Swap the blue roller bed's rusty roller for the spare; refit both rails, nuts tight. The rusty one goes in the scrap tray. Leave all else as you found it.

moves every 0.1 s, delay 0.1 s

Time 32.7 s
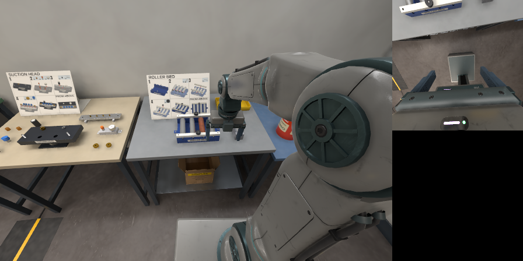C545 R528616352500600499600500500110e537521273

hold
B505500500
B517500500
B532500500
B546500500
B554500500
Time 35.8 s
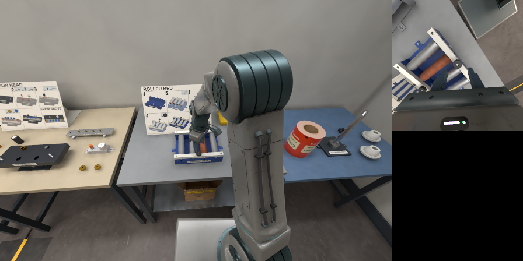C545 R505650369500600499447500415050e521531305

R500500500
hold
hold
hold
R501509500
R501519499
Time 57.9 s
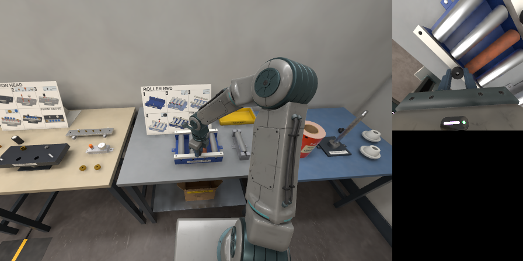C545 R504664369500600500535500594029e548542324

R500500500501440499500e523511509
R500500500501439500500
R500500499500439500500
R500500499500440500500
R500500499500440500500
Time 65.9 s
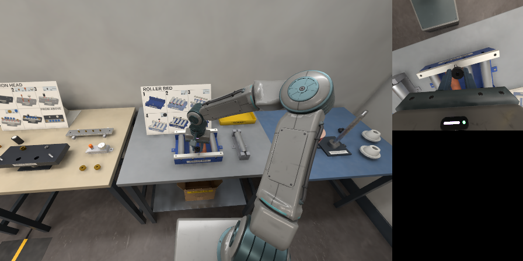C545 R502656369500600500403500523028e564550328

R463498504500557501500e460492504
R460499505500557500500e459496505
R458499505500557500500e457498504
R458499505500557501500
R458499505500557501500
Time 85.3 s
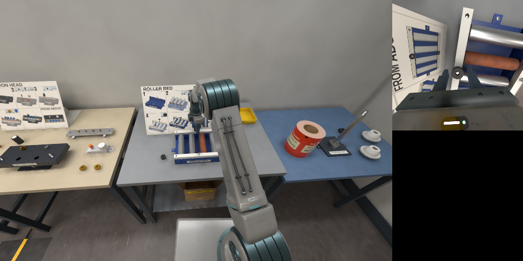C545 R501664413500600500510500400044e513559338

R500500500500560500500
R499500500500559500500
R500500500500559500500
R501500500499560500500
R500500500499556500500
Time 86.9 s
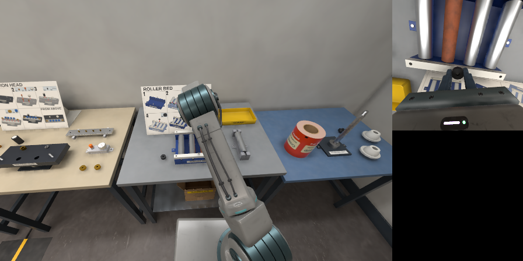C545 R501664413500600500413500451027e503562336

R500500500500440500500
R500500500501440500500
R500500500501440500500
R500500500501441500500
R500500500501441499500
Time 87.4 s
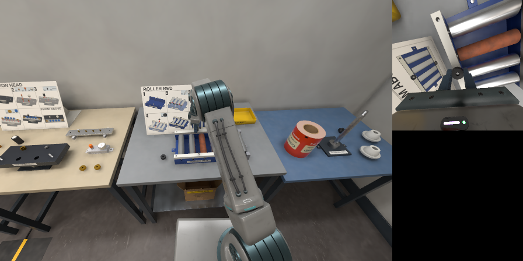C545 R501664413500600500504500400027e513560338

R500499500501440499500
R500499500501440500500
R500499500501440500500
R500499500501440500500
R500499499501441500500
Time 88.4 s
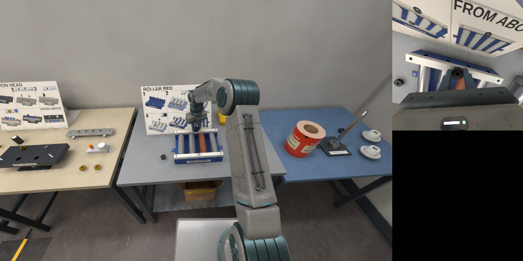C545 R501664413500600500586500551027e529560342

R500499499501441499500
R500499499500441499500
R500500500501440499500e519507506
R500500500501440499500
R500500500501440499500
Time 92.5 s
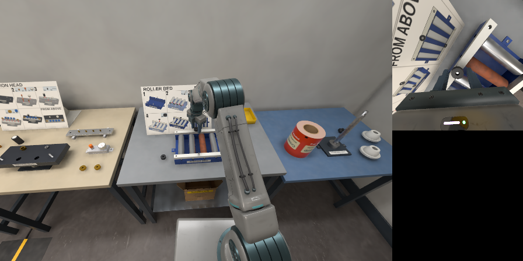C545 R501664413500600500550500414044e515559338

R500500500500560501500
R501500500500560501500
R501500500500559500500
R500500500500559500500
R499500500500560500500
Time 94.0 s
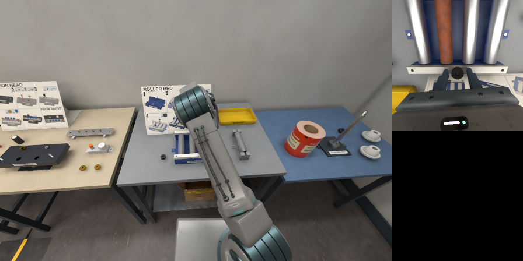C545 R502664413500600500401500483029e500563335

R500499500501453500500
R500499500501443500500
R500499500500441500500
R500499500500440500500
R500499500501440500500
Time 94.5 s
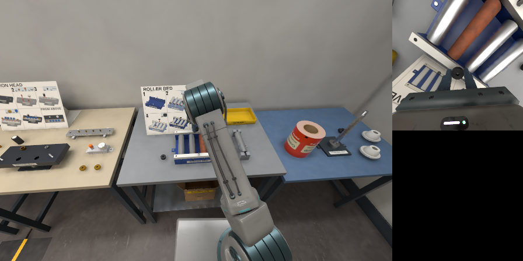C545 R501664413500600500442500419029e506561336

R500498500501440499500e521495504
R500498500501440499500
R500498500501440500500
R500498500501440500500
R500498499501441500500
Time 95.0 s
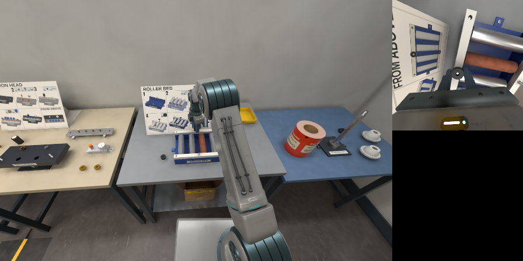C545 R502664413500600500555500417029e518559339

R500498499501441500500
R500498499501440500500
R500498499500440500500
R500498499500440500500
R500498499500441500500
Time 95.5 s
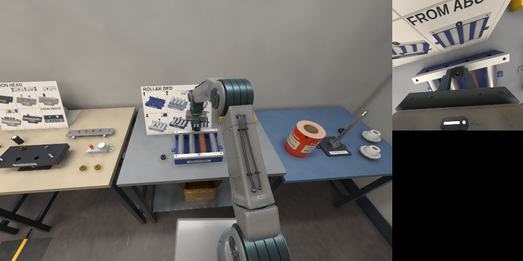C545 R501664412500600500600500499029e525559340

R500497499500441499500
R500497499500440499500
R500497499500440499500
R500497499501440499500
R500497499501441500500
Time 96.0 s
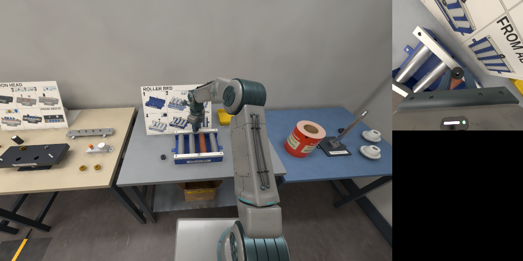C545 R501664412500600500537500593029e536562343

R500497499501441500500
R500497499501440499500
R500497499501440499500e519509505
R500497500501440500500
R500497499500440500500
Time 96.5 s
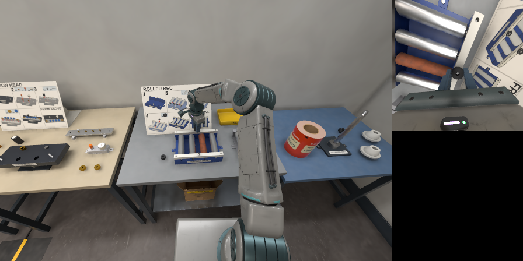C545 R501664412500600500435500576029e546566346

R500497499500441500500
R500497499500441500500
R500500500500440500500
R500501500500444500500
R501501500500465500500
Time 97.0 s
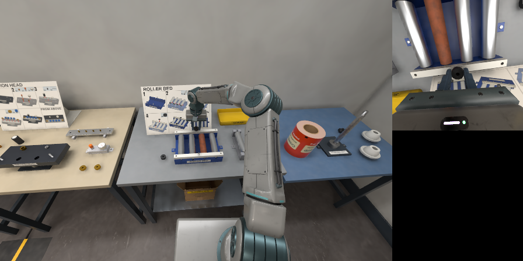C545 R501663412500600500403500478029e552572348

R501501500500487500500
R500500500
hold
R500499499
R500496499
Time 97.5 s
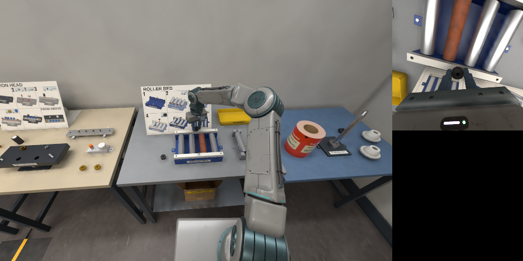C545 R501663413500600500409500458029e553572348

R500492500
R500487500
R497485499500502500500
R483485494500512500500
R466487489500524500500
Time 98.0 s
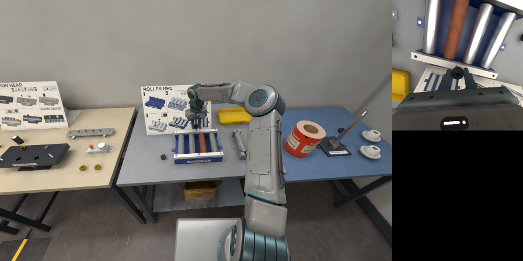C545 R498657412499600500406499465029e551569347

R452492485500527500500
R447497483500526500500
R446500482500524500500e464500501
R445500482500524500500
R446503483500524501500
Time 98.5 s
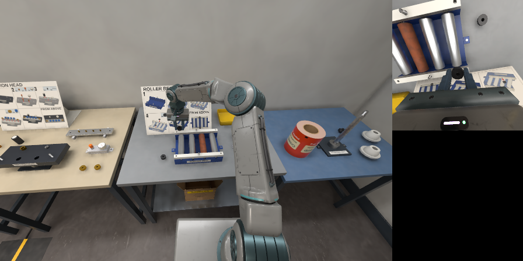C545 R475655404500600500400500506029e537566346

R449509484500524501500
R462526488500523501500
R475543492500520500500
R488547497500515500500
R495542499500510500500
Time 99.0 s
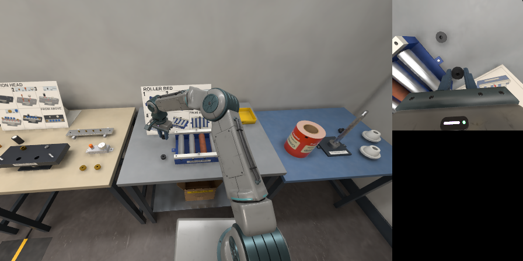C545 R454668398500600500411500545029e519572347

R499530500500505501500
R500521500
R500512500
R501508499500500500522
R501504500
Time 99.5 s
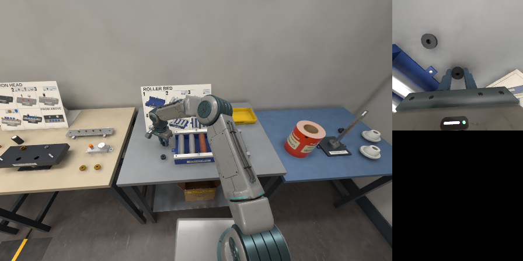C545 R454681397500600500414500551032e515579350

hold
hold
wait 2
R500494500
R500487500
R500477499
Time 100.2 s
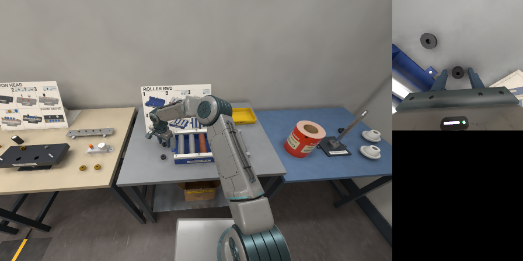C545 R454681397500600500414500551051e515579350

R501470499
R503461500500501500500
R507456502500504500492
R519459506500511500500
R533468511500519500500e522480493
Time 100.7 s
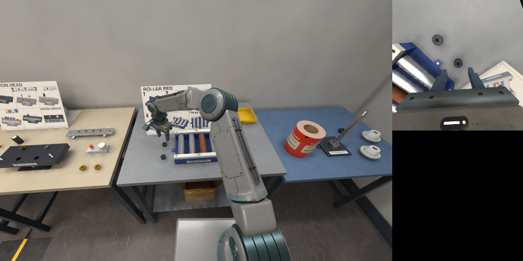C545 R456661398499600500416499555043e520567345

R545482514499526500500
R551494516499529500500
R553500517500531500500
R553500517500531500500
R553500517500530500500
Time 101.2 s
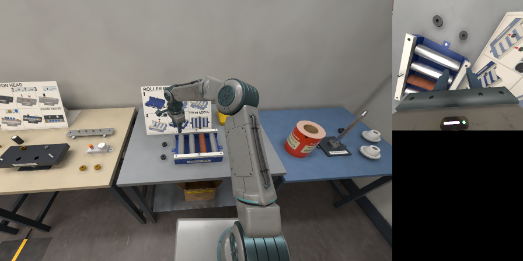C545 R478655405500600500447500585043e531561343

R550501516499529500500
R540503513500523500500
R528504509500516500500
R514503504500509500500
R505501502
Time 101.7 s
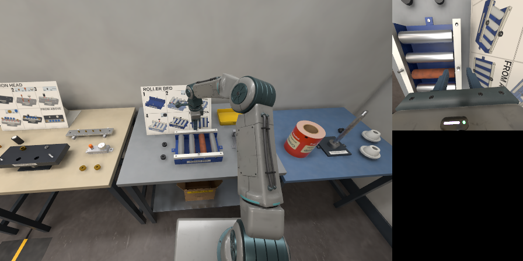C545 R501656412499600500492500600043e540560342

hold
hold
R500507500
R499515500
R499523500
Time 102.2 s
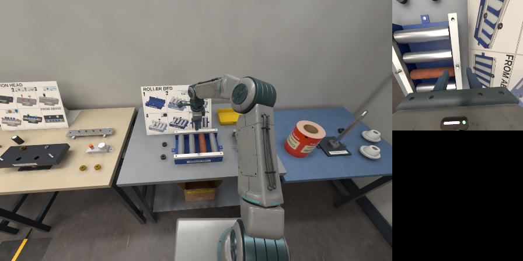C545 R502658413500600500493500600043e540560342

R499525500
R500520500
R500514500
R500508500
R500504500
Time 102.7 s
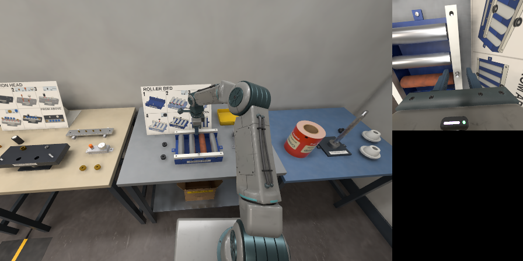C545 R501668413500600500493500600043e539565346

hold
hold
R500500500500499500460
R500500500500499500460
R501500500500500500460
hold
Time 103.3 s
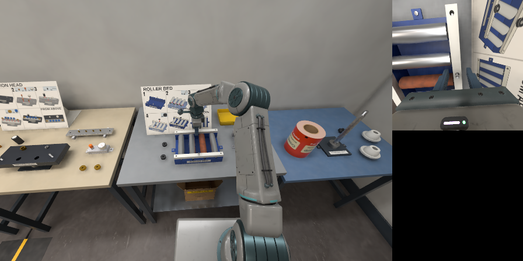C545 R501669413500600500492500600043e539565346

R500500500500500500463
hold
hold
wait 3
R500494500
R500487500
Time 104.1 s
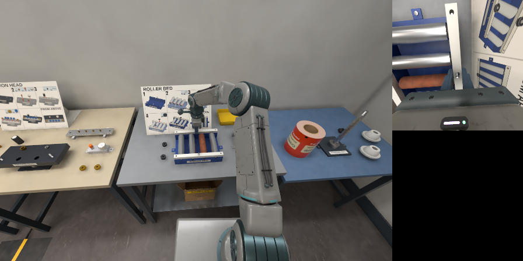C545 R501668413500600500493500600020e539565346

R500478500
R499473497
R492475482
R483481466
R476489453e495473478
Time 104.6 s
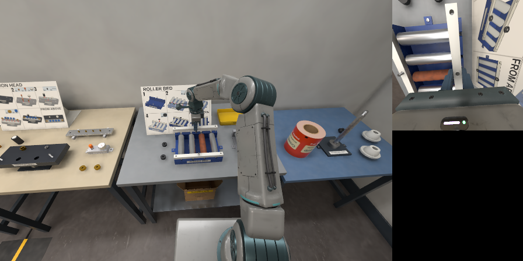C545 R498657406500600501493499600020e538556339

R474496448
R473500446
R472500445
R472500444
R473500445
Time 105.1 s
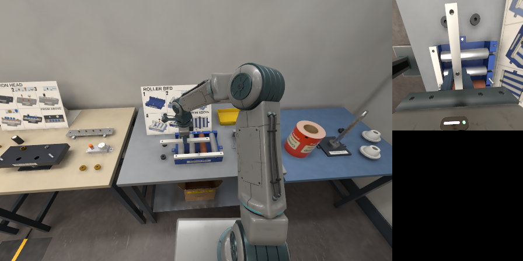C545 R483656378500600501493499600020e532543327

R473499445
R474503447
R479519457
R485537470
R491546484499500500500
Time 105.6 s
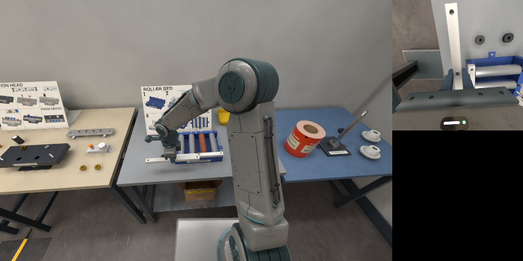C545 R472661355500600501493499600020e525539320

R496544493
R499534499
R500524500
R500515500
R501510500500500500523
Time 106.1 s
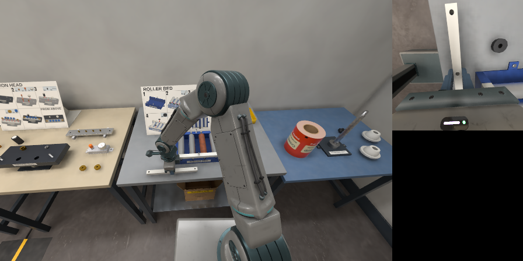C545 R470680352500600500493500600020e514548328

hold
hold
R500500500
hold
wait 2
R500494500
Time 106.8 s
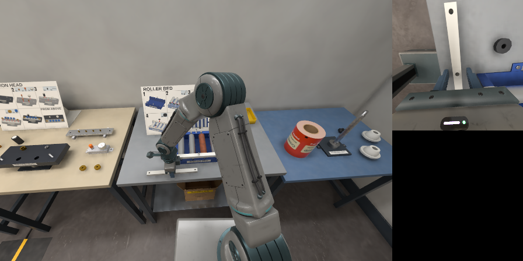C545 R471682352500600500493500600043e514549329

R500487500
R501477499
R501470500
R502462501
R506457503
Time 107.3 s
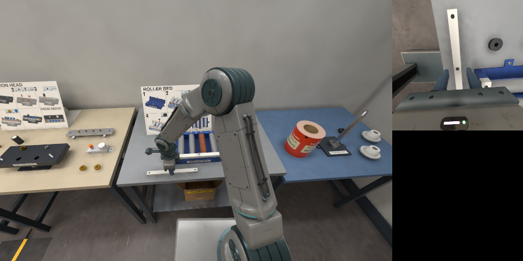C545 R471671352500600500493500600043e520542323

R518460508
R531468515
R542482521
R547494524
R549500524
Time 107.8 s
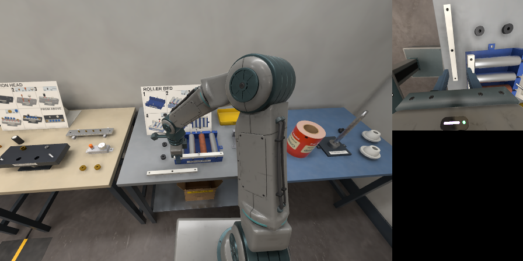C545 R485655359500600500493500600043e534535316

R547501524
R538503519
R526504513
R513503507
hold
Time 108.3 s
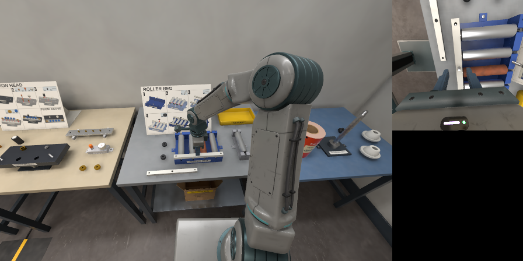C545 R504656368500600500493500600043e542536317

hold
hold
hold
R500507500
R499515500
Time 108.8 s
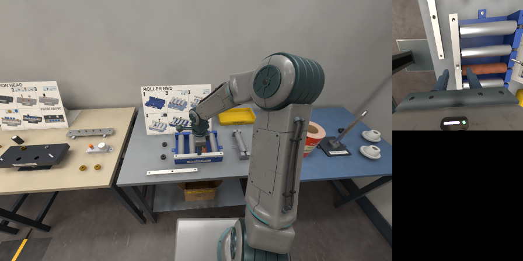C545 R504656369500600500493500600043e542536317

R499522500
R500524500
R500520500
R500515500
R500508500
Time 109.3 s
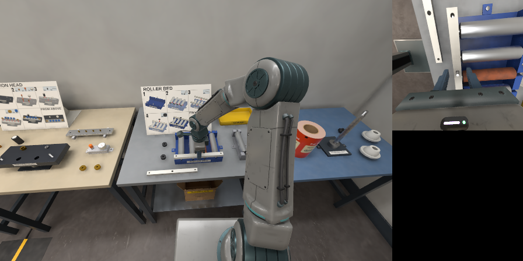C545 R504666369500600500493500600043e540541324

R500504500
hold
hold
R500499500500500500460
R500500500500500500460
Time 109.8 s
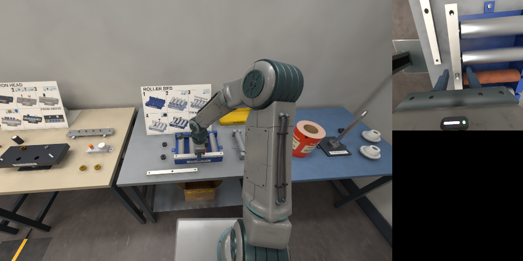C545 R504669369500600500493500600043e540542325

R500500500501500500479
hold
hold
hold
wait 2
R500494500
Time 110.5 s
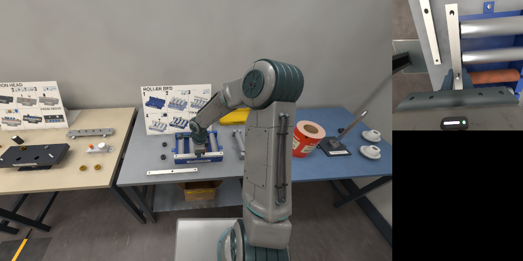C545 R504669369500600501493499600020e540542325

R500487500
R501479499e507492489
R503475499
R518478494
R534486489
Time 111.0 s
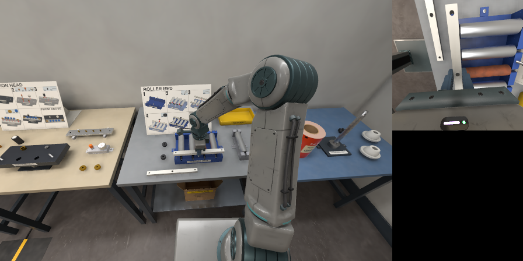C545 R507659368500600501493499600020e544537318

R546493485
R551498484499500499500
R552500483
R551503483
R541519486
